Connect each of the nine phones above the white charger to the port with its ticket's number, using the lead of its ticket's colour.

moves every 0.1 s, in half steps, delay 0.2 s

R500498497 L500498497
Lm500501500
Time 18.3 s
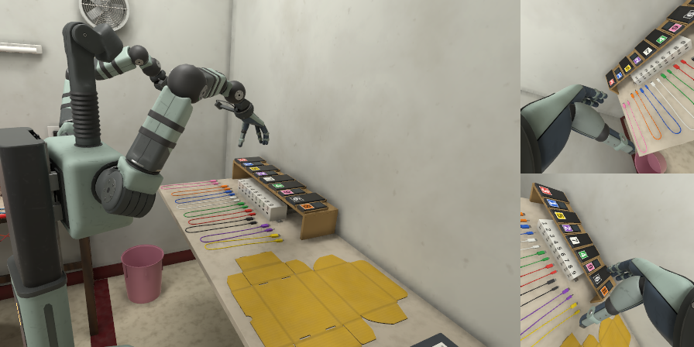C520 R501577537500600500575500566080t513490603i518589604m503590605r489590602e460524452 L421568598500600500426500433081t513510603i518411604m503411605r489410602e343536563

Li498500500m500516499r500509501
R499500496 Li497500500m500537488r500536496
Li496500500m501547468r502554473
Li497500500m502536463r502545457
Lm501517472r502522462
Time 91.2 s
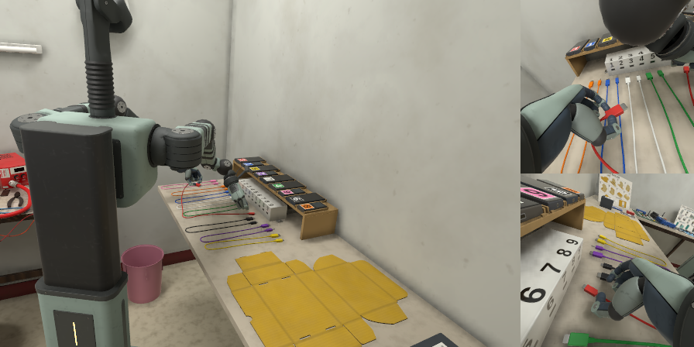C520 R501658572549587507514500401013t514521590i514558591m505537562r491534555e456574549 L443647599541587471443500418005t515473590i515449592m506462553r492464547e375559552

R505506496
R505506496
R506506498
R506506498500502500500
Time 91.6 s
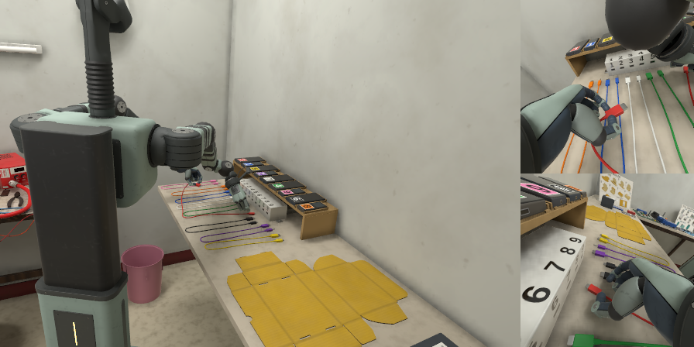C520 R502660572549587507514500401013t514521590i514558591m505537562r491534555e457577549 L443647599541587471443500418005t515473590i515449592m506462553r492464547e375559552

R505506496
R503508497
R501508497
R499508496
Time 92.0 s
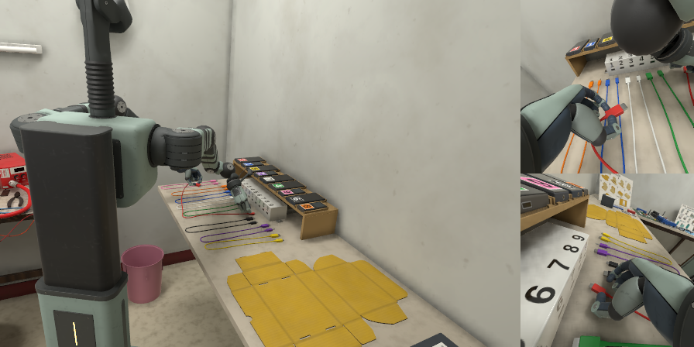C520 R504662573549587506513500401013t514521590i514558591m505537562r491534555e457580548 L443647599541587471443500418005t515473590i515449592m506462553r492464547e375559552

R498510494
R499508496
R499504496
R499502496
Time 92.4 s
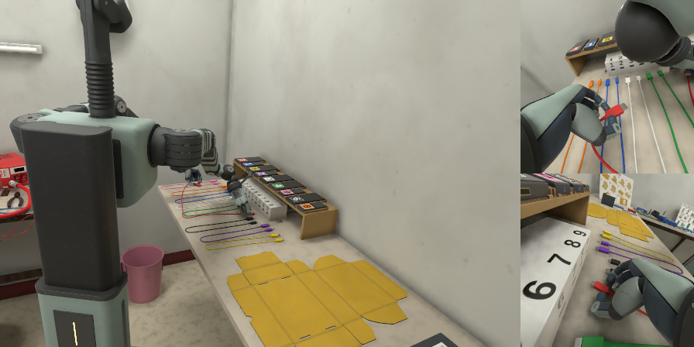C520 R504664573549587506513500401013t514521590i514558591m505537562r491534555e457583548 L443647598541587471443500418005t515473590i515449592m506462553r492464547e375559552

R499502496
R499502496
R499502496
R499502496
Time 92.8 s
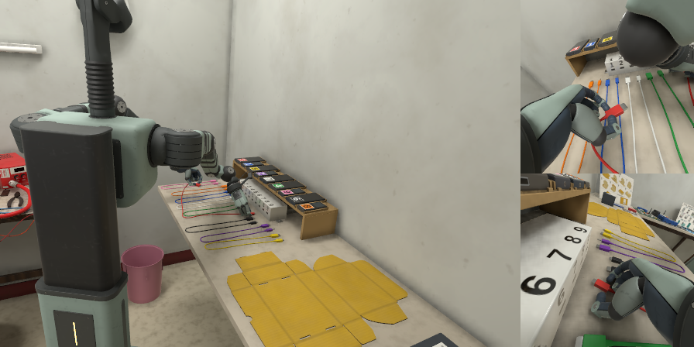C520 R504666573549587506513500401013t514521590i514558591m505537562r491534555e456584548 L443647598541587471443500418005t515473590i515449592m506462553r492464547e375559552

R499504496
R498506494t499499501
R499498496500500500500
Ri499500501
